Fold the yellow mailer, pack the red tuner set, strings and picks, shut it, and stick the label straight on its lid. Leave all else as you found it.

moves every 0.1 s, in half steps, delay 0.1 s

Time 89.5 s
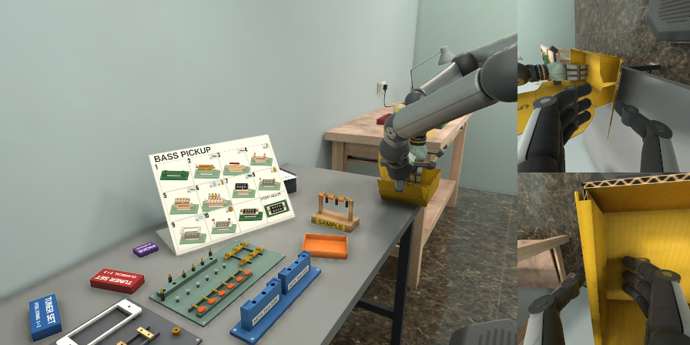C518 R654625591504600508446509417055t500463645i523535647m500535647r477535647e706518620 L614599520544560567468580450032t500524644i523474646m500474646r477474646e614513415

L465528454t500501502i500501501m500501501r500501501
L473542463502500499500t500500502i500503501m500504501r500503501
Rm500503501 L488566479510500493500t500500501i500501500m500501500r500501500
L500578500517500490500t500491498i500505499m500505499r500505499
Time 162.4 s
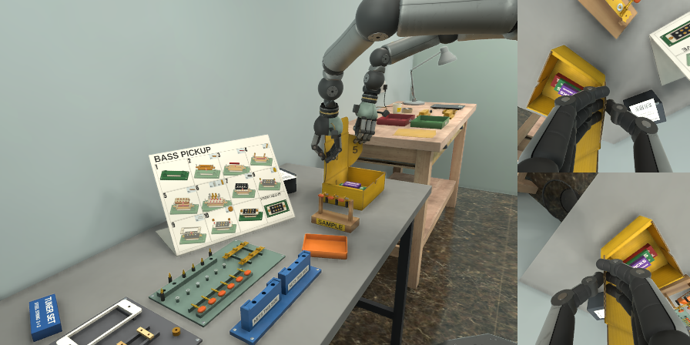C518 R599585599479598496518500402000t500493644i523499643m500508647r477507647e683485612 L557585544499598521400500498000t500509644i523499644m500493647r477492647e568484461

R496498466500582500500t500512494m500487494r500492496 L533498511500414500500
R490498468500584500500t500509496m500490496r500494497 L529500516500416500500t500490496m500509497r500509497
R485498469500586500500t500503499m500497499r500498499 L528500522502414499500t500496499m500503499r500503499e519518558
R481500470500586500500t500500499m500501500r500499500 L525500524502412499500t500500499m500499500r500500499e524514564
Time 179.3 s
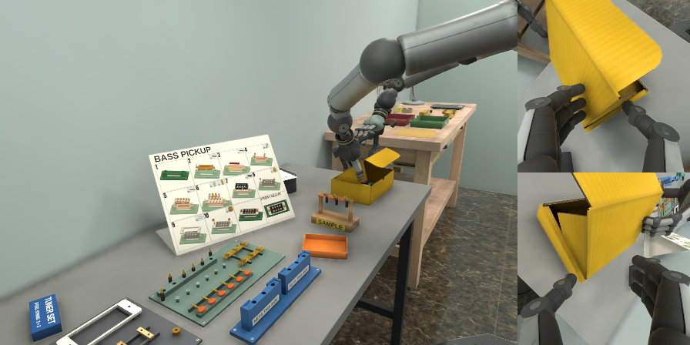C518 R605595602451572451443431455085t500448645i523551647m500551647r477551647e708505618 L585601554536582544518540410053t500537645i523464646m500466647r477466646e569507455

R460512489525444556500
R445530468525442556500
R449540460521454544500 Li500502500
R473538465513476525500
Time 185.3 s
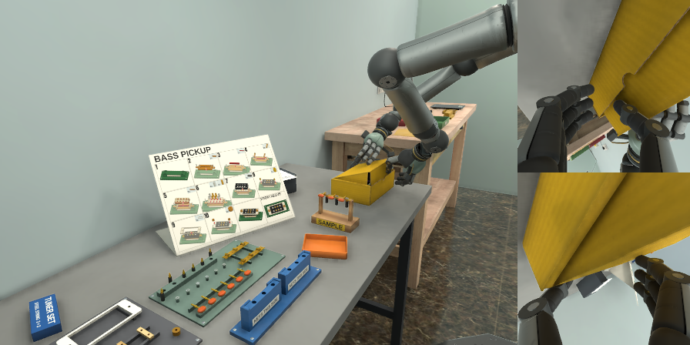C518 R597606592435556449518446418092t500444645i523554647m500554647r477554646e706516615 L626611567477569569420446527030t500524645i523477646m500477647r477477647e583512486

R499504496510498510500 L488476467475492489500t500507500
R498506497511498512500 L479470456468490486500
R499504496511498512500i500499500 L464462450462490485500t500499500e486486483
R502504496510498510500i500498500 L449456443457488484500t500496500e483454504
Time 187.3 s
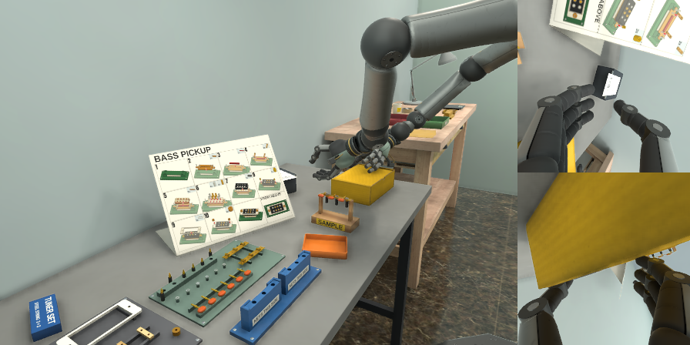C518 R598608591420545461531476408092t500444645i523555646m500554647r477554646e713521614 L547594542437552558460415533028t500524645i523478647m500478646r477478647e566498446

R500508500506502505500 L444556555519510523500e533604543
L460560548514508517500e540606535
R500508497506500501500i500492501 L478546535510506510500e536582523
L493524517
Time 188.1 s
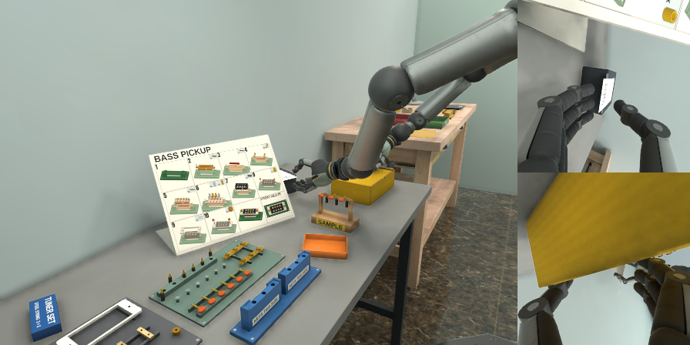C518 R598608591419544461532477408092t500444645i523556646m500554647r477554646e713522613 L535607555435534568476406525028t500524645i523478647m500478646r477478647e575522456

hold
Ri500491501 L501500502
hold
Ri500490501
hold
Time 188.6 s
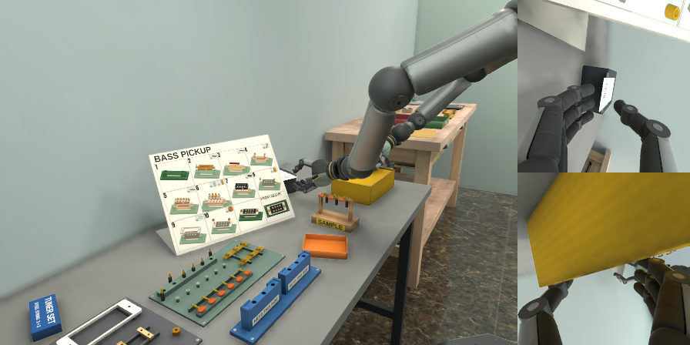C518 R598608591419544461532477408092t500444645i523555647m500554647r477554646e713522613 L535607555435534568476406525028t500524645i523478647m500478646r477478647e575522456

hold
R501506502i500490501 L494506512t500497500i500503500m500503500r500503500e509518506
R501500504 L487514527t500498500i500501500m500501500r500501500e519532513
R501490509i500490501 L483518534500498500500t500495499i500502499m500502499r500503499e524534527
R503480515 L481516536t500498500i500502500m500502500r500503500
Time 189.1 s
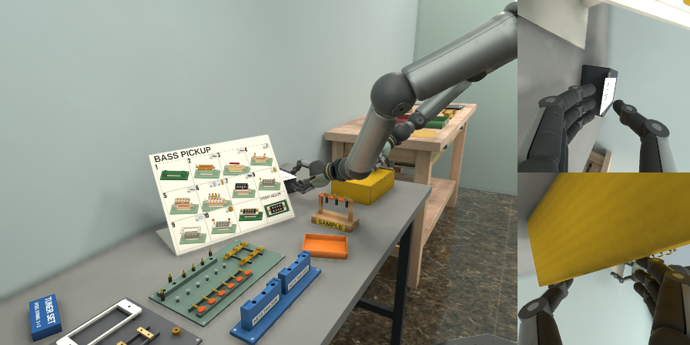C518 R598608591419544462532478408092t500444645i523554647m500554647r477554646e713522614 L533609559435534568476406525025t500522645i523479646m500480646r477480647e577525457

R505474514i500495500 L483512532t500496500i500504500m500504500r500504500
R504474509i500505499 L484504526
R503478508i500508499 L490500517t500499500i500499500m500499500r500501500
R501484504 L493500510t500496499i500501499m500501499r500502499
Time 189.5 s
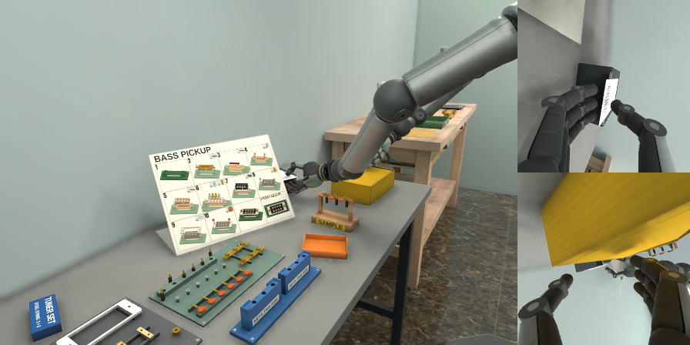C518 R599604595419544463531479407092t500444645i523548647m500554647r477554646e716519615 L529612567434534567476406524018t500519645i523482646m500483646r477483647e581530464

L496500505t500501500i500499500m500499500r500501500
Lt500498500i500502500m500502500r500502500
Lt500495499i500503500m500503500r500503500
Lt500500501i500500501m500500501r500501500
Lt500498500i500502500m500502500r500503500
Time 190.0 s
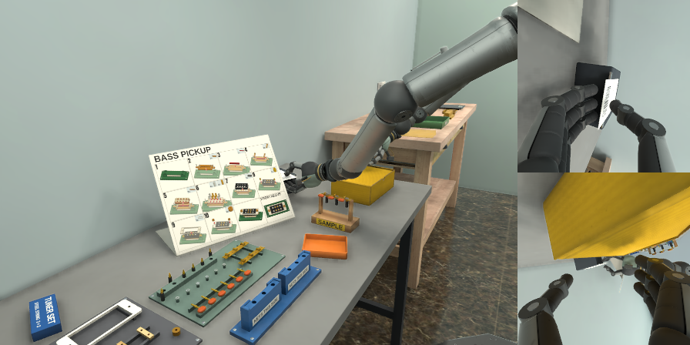C518 R599602595419544463531480407092t500444645i523554647m500554647r477554646e716518616 L528612568435534567476406524016t500517644i523483646m500483646r477485646e582531466

Lt500497501i500504500m500504500r500504500
Li500505500m500505500
Lt500496500i500505500m500504500r500505500
Lt500495500i500504500m500504500r500504500
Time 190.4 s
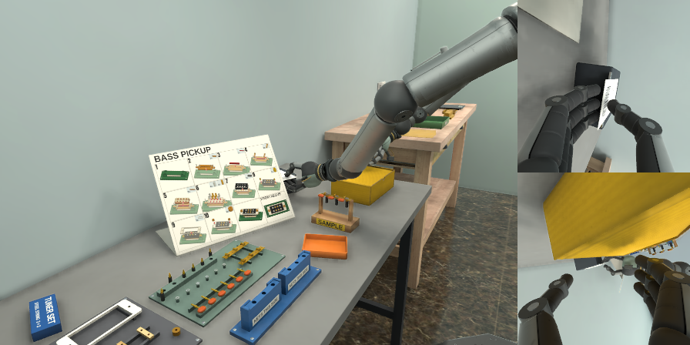C518 R599602595419544463531480407092t500444645i523554647m500554647r477554646e716518616 L528612568435534567476406524009t500514645i523487646m500487646r477489646e582530466

Lt500495500i500505500m500505500r500504500
Lt500495500i500505500r500505500
Lt500495500i500505500m500505500
Li500505500m500505500
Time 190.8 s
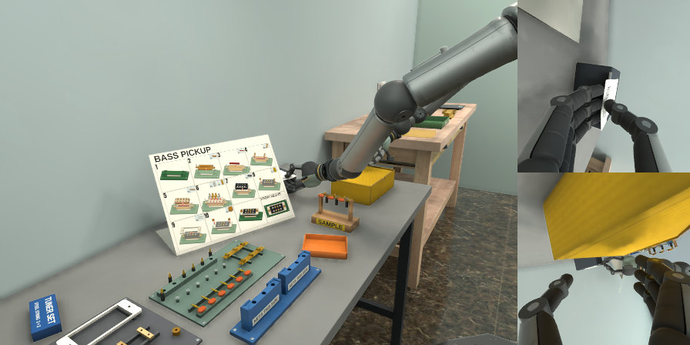C518 R599602595419544463531480407092t500444645i523554647m500554647r477554646e716518616 L528612568434534567476406524000t500509645i523492647m500492647r477494647e582530466

Lt500498499i500500499m500501500r500500499
Lt500495497i500501499m500503498r500501499
hold
Lt500494497i500502499m500505498r500503499
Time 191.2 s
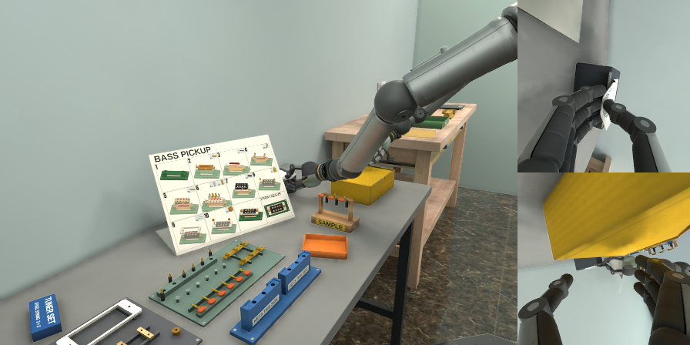C518 R599602595419544463531480407092t500444645i523554647m500554647r477554646e716518616 L528612568434534567476406524000t500507645i523494646m500492647r477495646e582530466

hold
Lt500495498
Li500501500
hold
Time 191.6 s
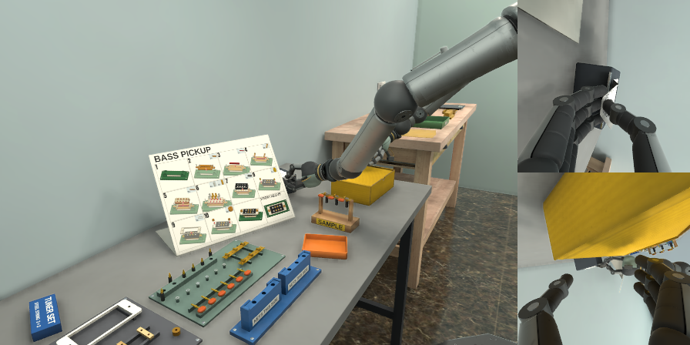C518 R599602595419544463531480407092t500444645i523554647m500554647r477554646e716518616 L528612568434534567476406524000t500507644i523495645m500492647r477498645e582530466

hold
hold
L502496496
hold
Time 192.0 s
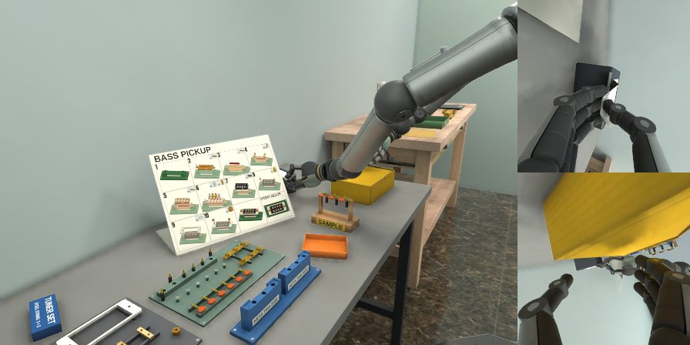C518 R599602595419544463531480407092t500444645i523554647m500554647r477554646e716518616 L528612568434534567476406524000t500507644i523496645m500492647r477498645e582531466

hold
hold
R502496499502498499500t500505500i500496500m500497500r500496500 L501496494
R502496499505498497500t500507500i500495500m500496500r500495500 L503492493
R502496499508496494500t500506500i500495500m500496500r500494500 L504488492
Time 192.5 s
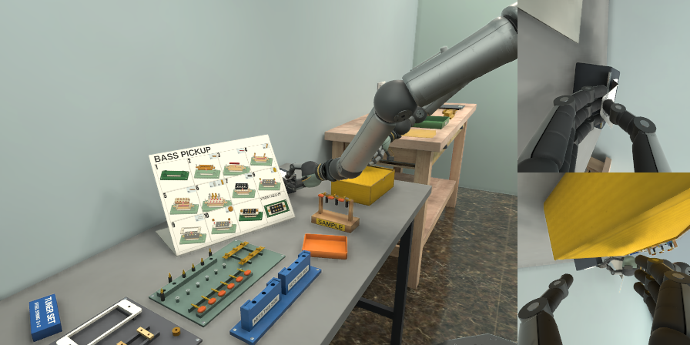C518 R599602596419545462532480407091t500445645i523553647m500554647r477553646e716517616 L528612568435534567476406524000t500507644i523496645m500492647r477498645e582530465

R503494500511494492500t500505500i500495500m500495500r500494500 L506486488m500506497
R503492500515492487500t500507500i500495500m500495500r500494500 L510482486
R501494502518490484500t500508500i500495500m500494500r500495500 L510476486
R501494504520488483500t500508500i500495500r500495500 L508466484m500505498
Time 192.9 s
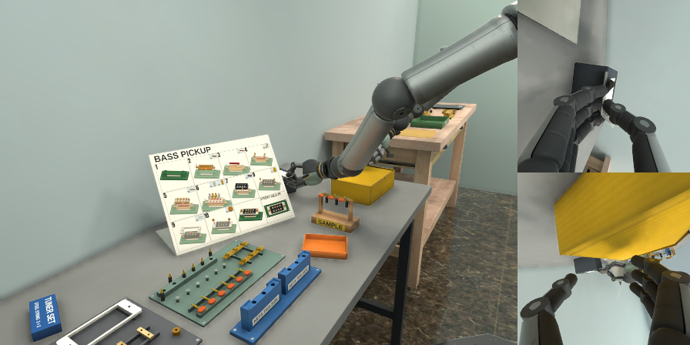C518 R600602596424553463535485407079t500451645i523547646m500548647r477546646e715513617 L529609566434534567476406525000t500507644i523496645m500493647r477498645e579528463

R503494505522486479500t500507500i500495500m500494500r500495500e459456507 L509456481
R503492505525484477500t500506500i500495500r500495500 L511446477
R503490505527484476500i500495500m500494500r500495500 L515444477
R503492505529484475500t500504500i500495500m500495500r500495500 L529458479500498500500
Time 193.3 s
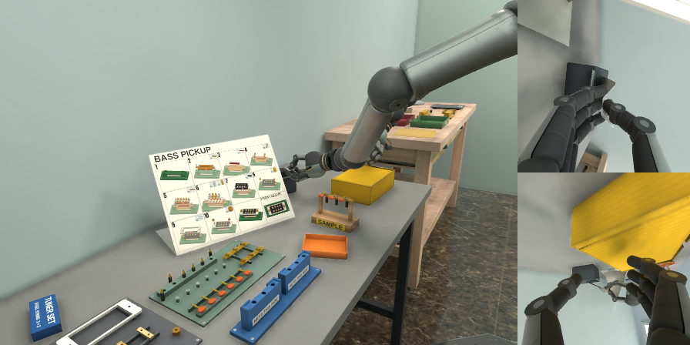C518 R600601598436569466543495410066t500459645i523542646m500542647r477541646e708504619 L531600562434534567476406524000t500507644i523496645m500492647r477498645e574521456

R503492505530482473500t500505500i500494500m500494500r500495500 L547476483497498500500
R503492505530482473500t500505500i500495500m500495500r500495500 L571488493496494498500e497492507
R503492508530484473500t500505500i500494500m500494500r500495500 L593490503493492497500
R503492508529484475500t500505500i500495500m500495500r500495500 L616490511492490496500
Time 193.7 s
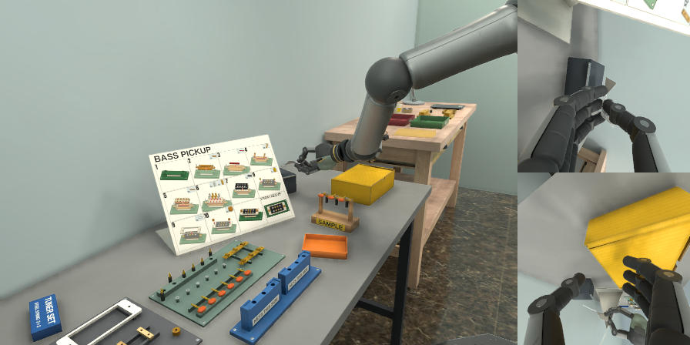C518 R601601599455586476555506416055t500464645i523536647m500536647r477535646e698494618 L541594559433536565474407526000t500507644i523496645m500492647r477498645e572517453

R503492505529484475500t500505500i500494500m500494500r500494500 L631490515489486495500
R503494505527484476500t500505500i500495500m500495500 L637492520488484494500
R502494503524486478500t500505500i500494500m500494500r500494500 L640492523488484494500
R504496502522488482500t500505500i500495500m500494500 L637494523488484494500
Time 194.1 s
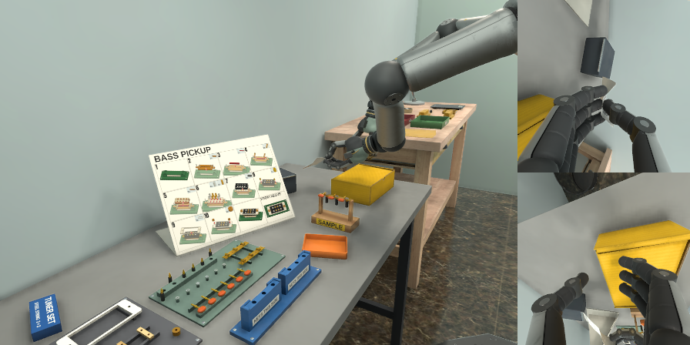C518 R602600601473596492566512426044t500469645i523530647m500530647r477530646e684487613 L568592562429544555468410530000t500507644i523496645m500492647r477498645e575520463

R502496503520490483500t500506500i500494500m500493500r500494500 L630494523488486494500
R504496502517492486500t500505500i500495500 L614496519488486494500
R503496500512492489500t500505500i500495500m500494500r500495500 L598496516489488495500
R502496499509494491500t500505500i500495500m500495500r500495500 L569498510493492497500
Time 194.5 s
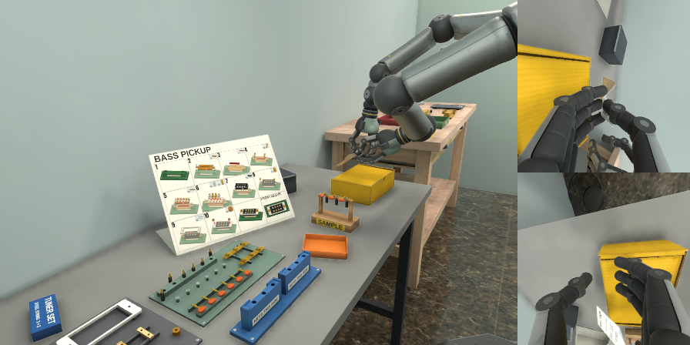C518 R603599603486599504574514434031t500474645i523523647m500523647r477524646e674484607 L595592567426552543460415535000t500507644i523496645m500492647r477498645e586529478

R500498497507498495500t500505500i500496500r500495500 L543498506496496498500
Rt500503499i500499500m500498499r500499500 L520498503
Rt500501500i500499500m500499500r500499500
Rt500502500i500499500m500498500 L500498497
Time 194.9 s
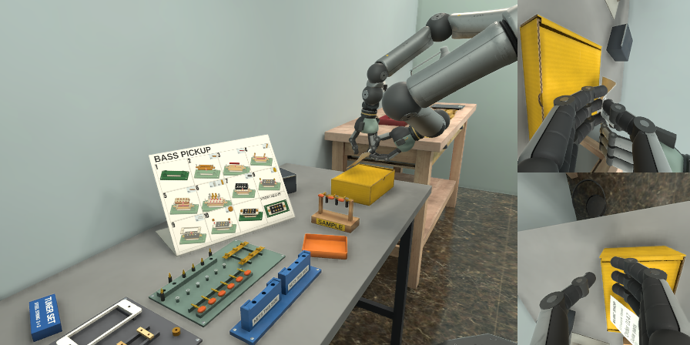C518 R603599603489599509576514436022t500479645i523519647m500519647r477519646e671483605 L606591569425555538457417536000t500507644i523496645m500492647r477498645e593533483

Rt500505498i500497499m500497499r500497499
Rt500501500i500499500m500499500r500499500
R497498495m500501500 L502504496
R489498488 L502510496
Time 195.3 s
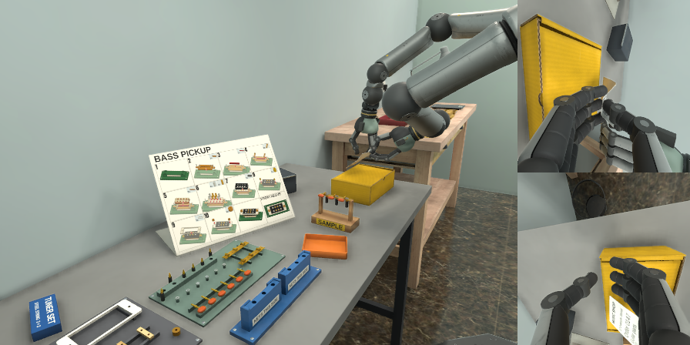C518 R603599603489599509576514436017t500482644i523517646m500517646r477518646e671483605 L606591569426555538457417536000t500507644i523496645m500492647r477498645e593533483

R482500478 L502516496
R476500473 L502520496t500496499m500506497
R468500466 L502522496
R464502464 L504522495
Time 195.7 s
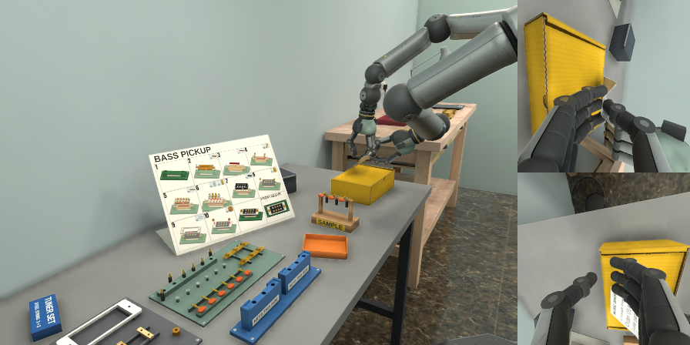C518 R599600599489599508576514436019t500481645i523518646m500518646r477518646e668484602 L606595569426555538457417536000t500507644i523496645m500492647r477498645e594534484

R465504461 L507524493
R467506460 L510524490
R467510457 L512522489
R469514456 L510518490
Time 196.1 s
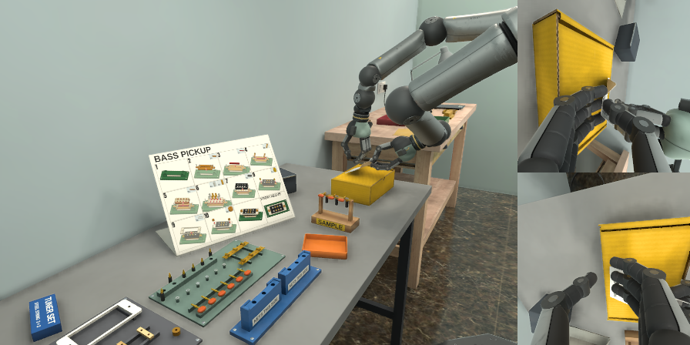C518 R591601591489599508576513436019t500481645i523518646m500518646r477518646e661487596 L607601568426555538457417536000t500506645i523496645m500492647r477498645e596536484

R478520466 L505510494
R490522480
R500522490 L503500498
R502522496
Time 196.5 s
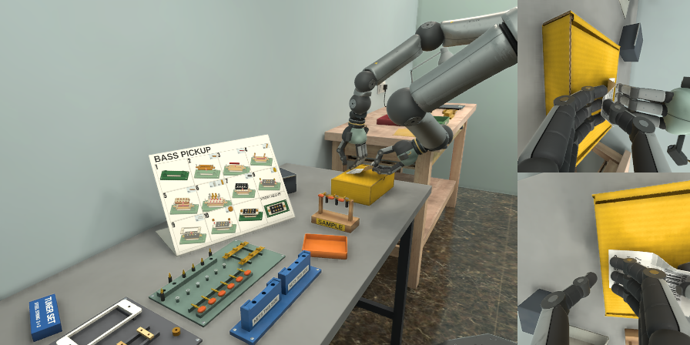C518 R586605584490599508576513436020t500481645i523518646m500518646r477518646e656491590 L609603567426555538457417536000t500506645i523496645m500492647r477498645e597537484

R502516499
R503512498
Li500501500m500508497
R502510499i500501501r500501501
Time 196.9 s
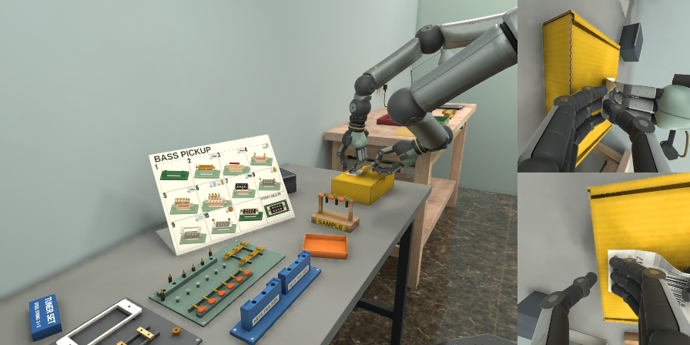C518 R586608584489599508576513436019t500481645i523517646m500517646r477517646e655493589 L609603567425555538458417536000t500506645i523496645m500492647r477498645e597537484

Ri500502501
hold
Rm500502502r500502502 Lm500505498
Ri500503502 Lt500499499m500502499
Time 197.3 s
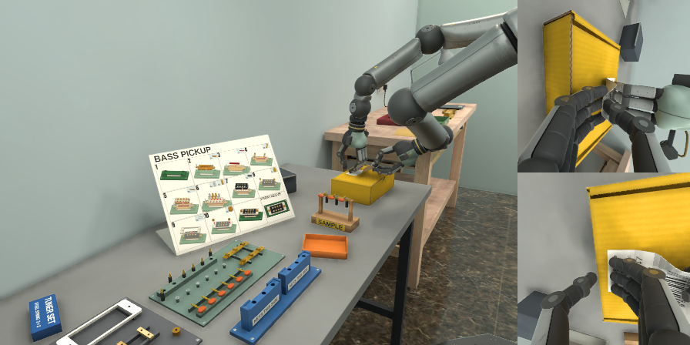C518 R587608584489599508576513436018t500481645i523517646m500517646r477517646e655494589 L609604567426555538457417536000t500507645i523496645m500492647r477498645e597537484

Lt500501500i500499500m500499500
Rm500503502r500503502 Lr500499500
Lt500501500i500498500m500499500r500498500
Ri500503502 Lt500502500i500498500m500499500
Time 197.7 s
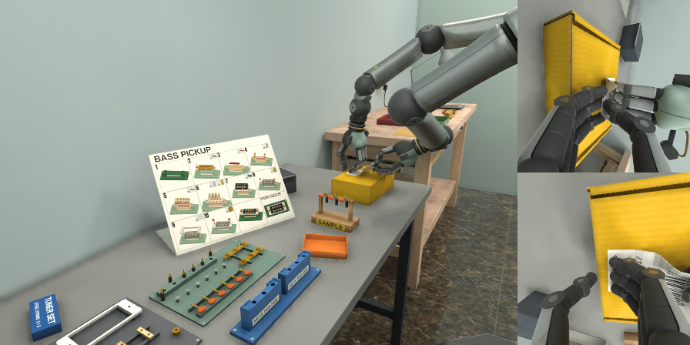C518 R586608584489599508576513436018t500481645i523517646m500517646r477517646e655494589 L609603567426555538457417536000t500508645i523496645m500491647r477498645e597537484

Ri500504501 Lt500504500i500496500m500497499r500496500
Lt500507500i500493501m500493499r500492501
Ri500504501m500503501 Lt500510500i500489501m500489499r500488501
Lt500508500m500490499
